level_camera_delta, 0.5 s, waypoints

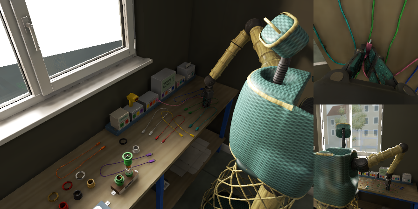R 425 1144 1560, 0 100 0, -43 0 90, 11. Camera 1162, 0 59 81, 100 -1 0

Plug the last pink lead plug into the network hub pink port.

R502342521500548499489
